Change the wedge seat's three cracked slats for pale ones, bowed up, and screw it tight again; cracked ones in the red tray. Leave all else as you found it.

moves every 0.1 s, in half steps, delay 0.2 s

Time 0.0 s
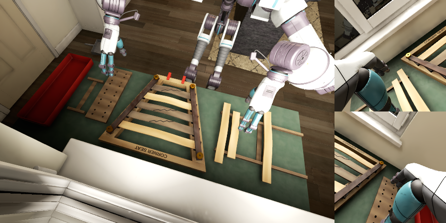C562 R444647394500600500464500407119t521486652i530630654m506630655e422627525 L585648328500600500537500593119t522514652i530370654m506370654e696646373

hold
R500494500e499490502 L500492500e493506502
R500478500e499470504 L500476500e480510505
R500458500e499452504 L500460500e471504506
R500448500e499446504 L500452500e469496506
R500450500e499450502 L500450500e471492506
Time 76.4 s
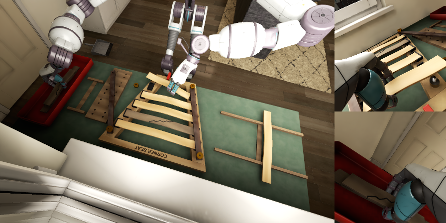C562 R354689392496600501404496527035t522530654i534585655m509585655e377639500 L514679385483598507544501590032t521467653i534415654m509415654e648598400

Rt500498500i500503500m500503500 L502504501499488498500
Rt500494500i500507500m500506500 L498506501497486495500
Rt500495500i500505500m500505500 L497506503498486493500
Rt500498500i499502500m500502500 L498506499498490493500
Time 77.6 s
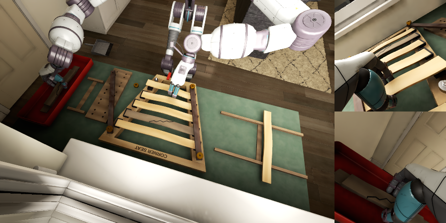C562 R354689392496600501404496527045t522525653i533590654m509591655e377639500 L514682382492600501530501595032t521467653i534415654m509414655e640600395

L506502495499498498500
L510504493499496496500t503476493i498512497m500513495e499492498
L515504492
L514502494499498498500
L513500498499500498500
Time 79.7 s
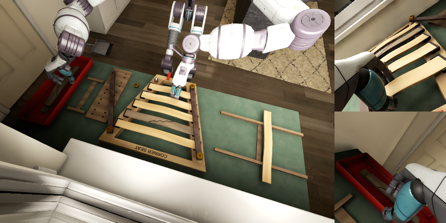C562 R377671383496600501400496502037t522530653i533588655m509588654e378636493 L518683381499600498528503596037t521471653i533412654m510413654e638599394

R605496460501468498500e522514459 L576454466500470500500e556470529
R605496460501468498500e525514457 L598474457502464501500i500500501e566482538
R606496458501468498500e527514456 L605490453502462501500e568492540
R604496457501468498500e528512454 L606498451500460500500e563498541
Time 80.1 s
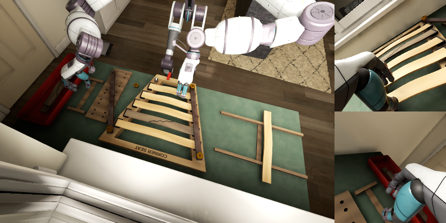C562 R398670375496600500402496479039t522528653i533588655m509588654e382638484 L526674377500600498517502599041t521473653i533412654m510410654e645593397

R603498459501468498500e530512453 L606500451501460498500e557498539
R603498459501468498500e530510453 L606498451501460498500e552498538
R603496459499468498500e533510451 L606498451500460500500e547498539
R603496459501468498500e535508452 L605498453500460500500e543498537
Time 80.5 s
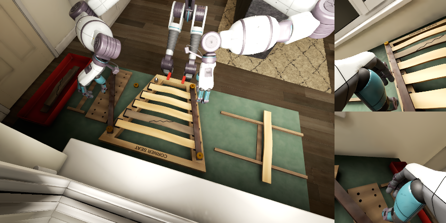C562 R420669366497600500410497457039t522528653i533588655m509588654e388641474 L548672367499600499489501599042t521473653i533411655m510411654e658592406

R605496460501468498500e537508450 L605498453501460498500e540498534
R605496460501468498500e539506451 L606498451501460498500e534498533
R603500459499468498500e541506451 L606500451501458498500e533500530
R603496459499468498500e543504452 L606498451500460500500e527498529
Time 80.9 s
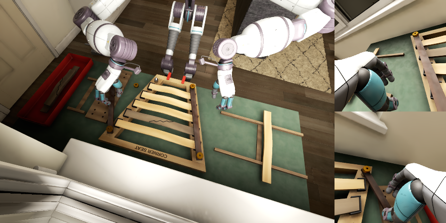C562 R441668358498600500422498438039t522528653i533588655m509588654e396642464 L570672357499600499461500592042t521473653i533411655m510411654e668591414

R603496459501468498500e545504451 L605498453500460500500e524498526
R603496459501468498500e545500451 L605498453499460498500e521498521
R603496459499468498500e547498451 L603498453499460498500e516500517
R603498459499468498500e549498454 L605498453501460498500e515500515
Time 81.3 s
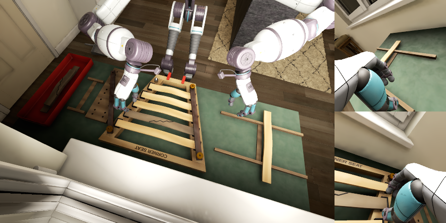C562 R463668349499600500438499421039t522528653i533588655m509588654e405643453 L592671347499600500436500577042t521473653i533411655m510411654e675591420

R603500459499468498500e551498454 L606498451500460500500e511500512
R599508460498470499500 L605500453500460500500e505500506
R587522465500472500500 L603504455501460498500e500502500
R557538477501482498500 L591522458501466498500e497510497
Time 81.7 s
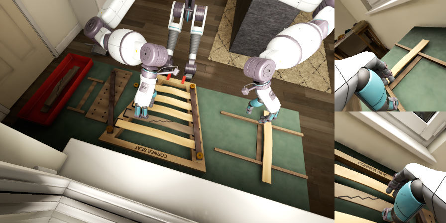C562 R485667341499600500458500409039t522528653i533588655m509588654e415643443 L613671337499600500417499556042t521473653i533411655m510411654e678591424

R526548489499490498500 L573546465499472498500e492516491
R505538497 L543560481499484498500e492520491
L514558494e492516491
L501536498498500499500e492510491
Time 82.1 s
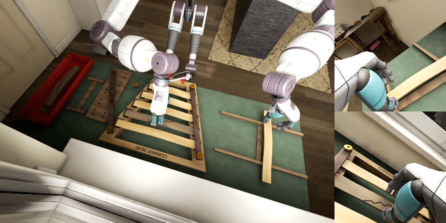C562 R498674336499600500471500404040t522528653i533588655m509588654e422644438 L632676328499600501406499533042t521473653i533411655m510411654e677592424

Le497506497
hold
hold
hold
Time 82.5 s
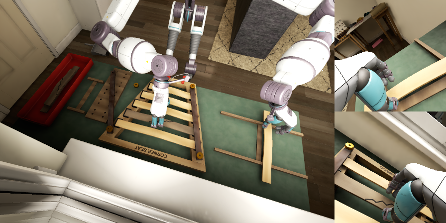C562 R498675336500600500472500404040t522528653i533588655m509588654e422645439 L634684327500600500405500531042t521473653i533411655m510411654e676595422

hold
R500512500 L500514500
R501526498 L498528499
R501534498 L498534499
R501528496t500502500i500497500m500499500 L498530499t500499500i500503499m499501500
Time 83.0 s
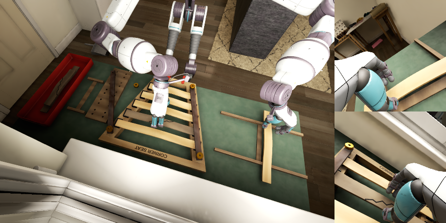C562 R498676336500600500472500404040t522528653i533588655m509588654e422646439 L634684327500600500405500531042t521473653i533411655m510411654e676595422

R501520498t500505500i500494500m500495500 L500522500t500496500i500506499m499504500
R502512501t500505500 L500512500i500506500
Rt499500500i500499500m500495500 Lt500496500m500504500
Rt500505499i500496499m500499499 Lt500501500i500498500m500504500
